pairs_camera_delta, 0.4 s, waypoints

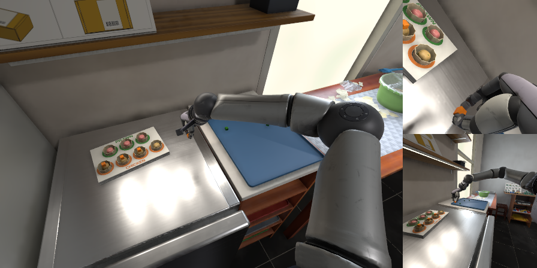R -44 -1 670, 1 71 70, -51 -60 61, 3, tips 13 28 105, 13 49 105, 6 37 59, -8 34 52. Base. Camera 563, 0 -71 -71

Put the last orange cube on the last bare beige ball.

position x=-113 y=+8 z=+15 rotation rx=+0.4 ry=+0.4 rz=+0.5 grip=-2 thumb thumb_x=+0 thumb_y=+4 thumb_z=-1 index index_x=+0 index_y=-4 index_z=-1 middle middle_x=+0 middle_y=+0 middle_z=+0 ring ring_x=+0 ring_y=+0 ring_z=+0 | base forward=+0 left=+0 turn_left=+0.0
